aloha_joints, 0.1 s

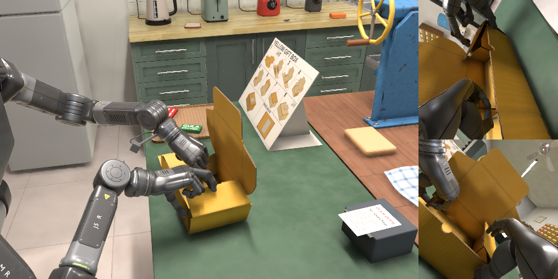R joints 26 21 -53 117 -22 -73 47, 479 -49 90, 54 -6 -84, 83 19 52, 77, tips 14 1 125, 24 92 126, 6 92 125, -10 40 66, -21 39 60. L joints 37 37 -46 99 47 -52 -30, 527 138 29, 41 12 -91, -42 91 -7, 0, tips 14 -35 107, 20 -48 107, 6 -46 60, -10 -43 56, -22 -42 51. Torso joints 347. Base. Camera 331 -808 688, 20 85 -49, 97 -25 -3
[0.649, 0.641, -0.810, 1.721, 0.819, -0.912, -0.517, 0.00, 0.014, -0.035, 0.107, 0.020, -0.048, 0.107, 0.006, -0.046, 0.060, -0.010, -0.043, 0.056, -0.022, -0.042, 0.051, 0.447, 0.362, -0.931, 2.048, -0.388, -1.270, 0.823, 0.80, 0.014, 0.001, 0.125, 0.024, 0.092, 0.126, 0.006, 0.092, 0.125, -0.010, 0.040, 0.066, -0.021, 0.039, 0.060, 0.347, 0.000, 0.000, 0.000]

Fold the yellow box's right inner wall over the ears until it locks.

[0.625, 0.637, -0.822, 1.696, 0.820, -0.888, -0.528, 0.00, 0.021, -0.061, 0.089, 0.024, -0.029, 0.089, 0.006, -0.045, 0.063, -0.010, -0.043, 0.056, -0.022, -0.042, 0.051, 0.520, 0.412, -0.923, 2.042, -0.138, -1.219, 0.703, 0.77, 0.016, 0.003, 0.125, 0.024, 0.092, 0.126, 0.006, 0.092, 0.125, -0.010, 0.040, 0.066, -0.021, 0.039, 0.060, 0.346, 0.000, 0.000, 0.000]
